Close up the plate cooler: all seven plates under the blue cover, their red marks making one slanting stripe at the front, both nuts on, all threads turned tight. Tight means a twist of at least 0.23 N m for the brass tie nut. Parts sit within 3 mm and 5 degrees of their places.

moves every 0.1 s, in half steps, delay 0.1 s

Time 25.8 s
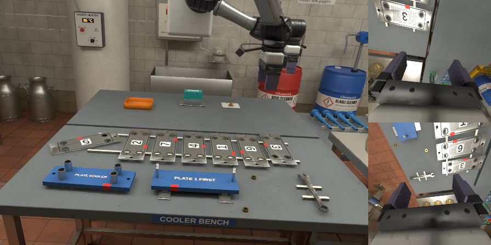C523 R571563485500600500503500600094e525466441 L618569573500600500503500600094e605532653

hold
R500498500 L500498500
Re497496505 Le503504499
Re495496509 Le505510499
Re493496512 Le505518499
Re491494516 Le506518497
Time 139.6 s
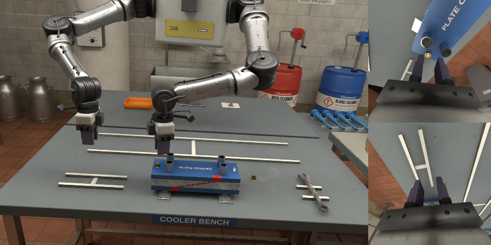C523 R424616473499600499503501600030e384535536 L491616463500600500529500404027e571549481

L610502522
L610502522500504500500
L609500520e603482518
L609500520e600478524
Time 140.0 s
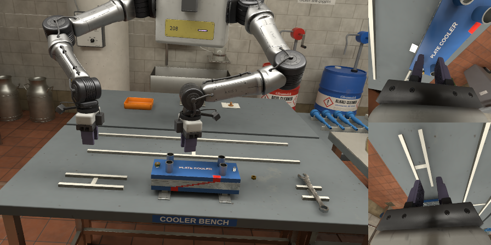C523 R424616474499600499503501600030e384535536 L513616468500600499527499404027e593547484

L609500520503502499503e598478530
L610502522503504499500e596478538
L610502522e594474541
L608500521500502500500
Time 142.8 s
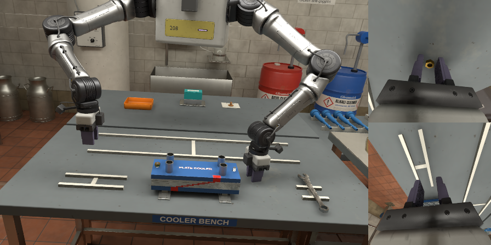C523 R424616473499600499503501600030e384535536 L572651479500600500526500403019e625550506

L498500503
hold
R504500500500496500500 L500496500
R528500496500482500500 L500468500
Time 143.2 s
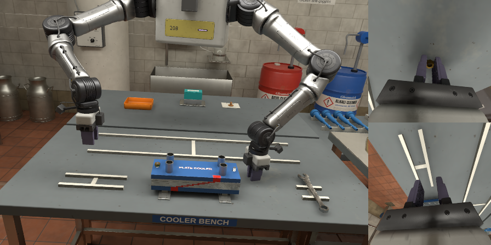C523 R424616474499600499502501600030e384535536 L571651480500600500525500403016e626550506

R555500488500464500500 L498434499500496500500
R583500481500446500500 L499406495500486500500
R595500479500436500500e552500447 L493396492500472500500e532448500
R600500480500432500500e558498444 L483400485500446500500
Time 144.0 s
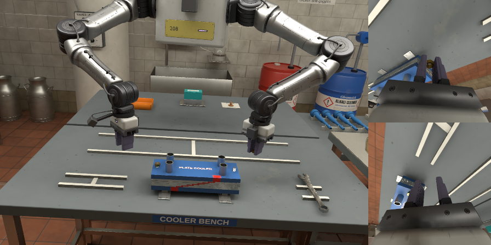C523 R459617467500600499429500571030e405537518 L566620475500600500582500442016e632539506

R589506483500440500500 L470492476500402500500e478518487
R585510482500442500500 L472498477500404500500e478518487
R577514483500448500500 L472500477499404502500e477520489
R561522487500458500500 L472500477499404502500e477522491
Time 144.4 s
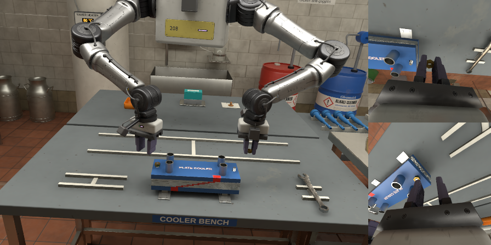C523 R476619463500600500407500536030e420539511 L560619470500600500600500507016e628543504

R542528492500472500500 L472500477500406500500
R521524496500484500500 L473502479500408500500
R510512499 L474502480500412500500
L474502480500416500500
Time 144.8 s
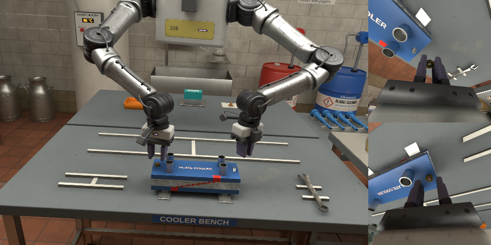C523 R483623462500600500403500523030e427542510 L554619465500600500575500567016e623548502

L476502481500420500500e476520493
L478504482498426499500e477516491
L480508483498432499500
L483514485499442502500
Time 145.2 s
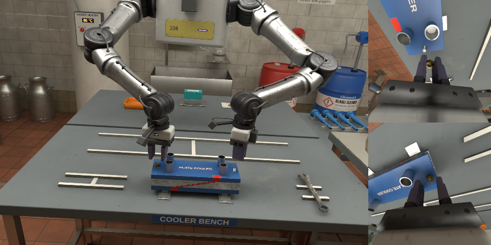C523 R483623462500600500403500523030e427542510 L549620461501600500530500595016e618552501

L487518490499456502500
L494512494500474500500
L497506498500488500500
L498502499500496500500
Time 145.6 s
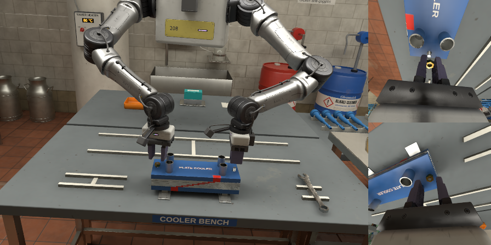C523 R483623462500600500403500523030e427542510 L548623460500600500508500600016e615555501

hold
hold
hold
R498512499500506500500 L498514499
R498526499500514500500 L498526499
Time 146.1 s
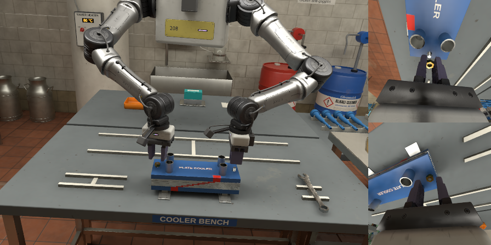C523 R482624462500600500403500524030e427542510 L547624460500600500508500600016e615556501

R499534502500512500500 L499528502
R499532502 L500520500
R500520500 L501514498
L498512499
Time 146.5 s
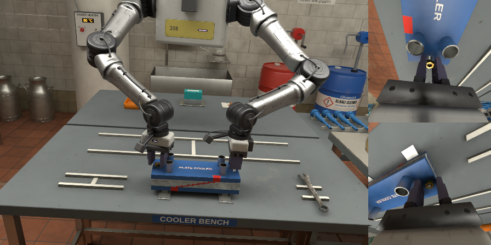C523 R482630462500600500404500529030e429546511 L547628460500600500508500600016e613558502

R500500500 L499512502
R500500500500500500470 L500510500
L500506500
hold
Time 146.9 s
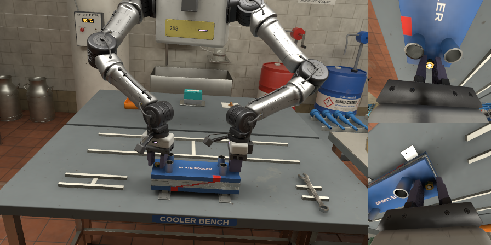C523 R482630462500600500404500529030e429546511 L547630460500600500508500600016e613559502

hold
hold
hold
hold
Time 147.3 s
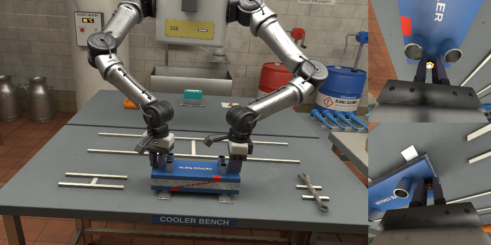C523 R482630462500600500404500529016e429546511 L547630460500600500508500600016e613559502

hold
R498500499500508500500 L500500500500506500500
R498500499500542500500e500498500 L500500500500546500500
R498500499500578500500 L500500500500590500500
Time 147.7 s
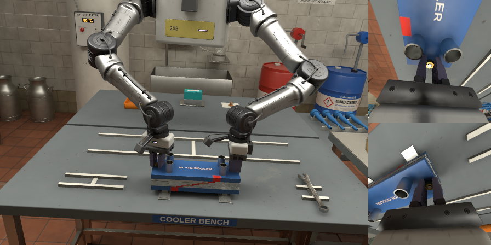C523 R482630462500600500408500540016e429546511 L547630460500600500520500598016e613558501

R498500499500598500500 L500500500500614500500e500474479
R498500499500602500500 L500500500500618500500
R500500500500604500500 L500500500500618500500
R500500500500604500500e499510506 L500500500500618500500
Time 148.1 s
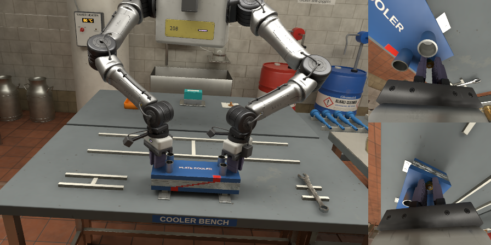C523 R482630462500600500457500590016e429549513 L547630460500600500585500552016e613553498

R500500500500602500500 L500500500500620500500
R500500500500602500500 L500500500500620500500e497476482
R500500500500604500500 L500500500500620500500
R500500500500604500500 L500500500500618500500
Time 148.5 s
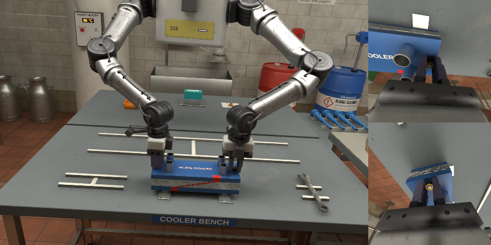C523 R482630462500600500528500596016e429551514 L548630460500600500596500470016e613549495

R500500500500602500500e499512509 L500500500500618500500
R498500499500602500500 L500500500500620500500
R498500499500604500500 L500500500500620500500e493478484
R498500499500604500500 L500500500500618500500
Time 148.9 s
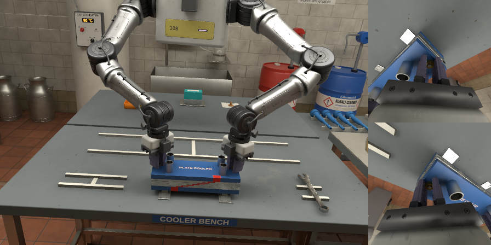C523 R482630462500600500585500553016e429554516 L548630460500600500541500409016e612545492

R498500499500604500500 L500500500500618500500
R498500499500602500500e499514509 L500500500500620500500
R498500499500602500500 L498500499500620500500
R498500499500602500500 L498500499500618500500e492480486
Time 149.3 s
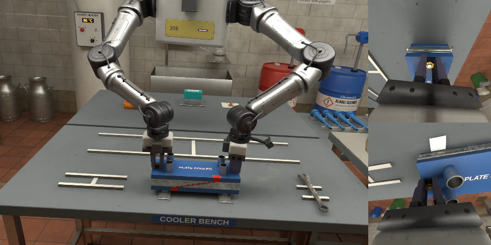C523 R482630462500600500598500482016e429558518 L548630460500600500459500409016e611542490

R498500499500604500500 L498500499500618500500
R498500499500604500500 L498500499500620500500
R498500499499602502500e506516510 L498500499500620500500e490480485
R500500500499602502500 L498500499500620500500
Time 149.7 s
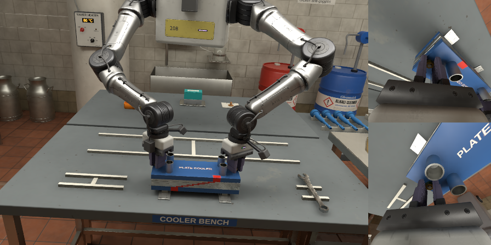C523 R482630462500600500561500421016e430562521 L548631460500600500405500470016e609538487

R498500499500602500500 L498500499500618500500
R500500500500604500500e508518514 L498500499500618500500
R498500499500604500500 L498500499500620500500
R498500499500596500500 L498500499500612500500e488482488
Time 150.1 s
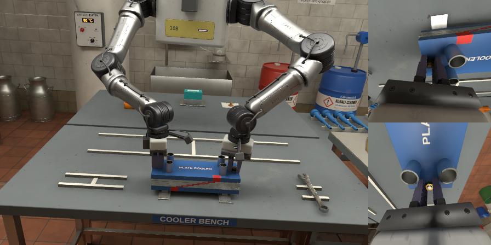C523 R482630462500600500492500400016e432566523 L547631460500600500414500551016e607534485

R498500499500562500500 L500500500500572500500
L500500500500528500500
R498500499500504500500 L500500500500506500500
hold
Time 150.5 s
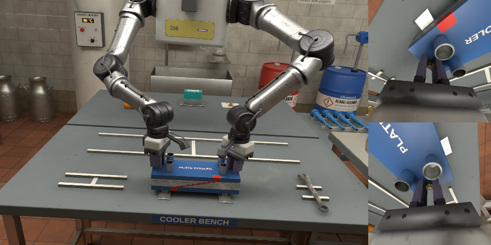C523 R482630462500600500465500406016e433567525 L547631460500600500435500576016e606532484

hold
R498500499500500500511 L500500500500500500511
hold
hold
hold
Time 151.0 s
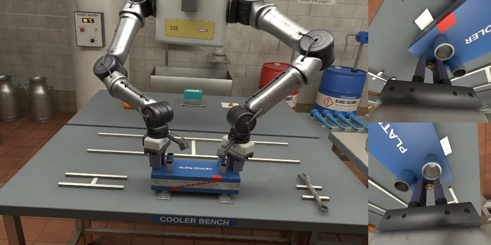C523 R482630462500600500465500406027e433567525 L547631460500600500435500576027e606532484

R502500501500490500500 L500500500500492500500
R502500501500450500500 L500500500500450500500
R500500500500408500500e488480484 L498500499500406500500
R500500500500384500500 L500500500500382500500e508516510
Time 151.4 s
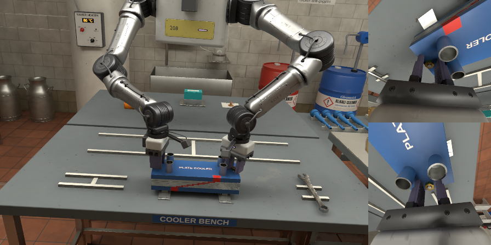C523 R482630462500600500497500400027e432566523 L547631460500600500414500551027e607534485

R500498500500378500500 L500500500500378500500
R502498501500376500500 L500498500500378500500
R500500500500376500500 L500500500500378500500e508516510
R500500500500378500500 L500500500500378500500
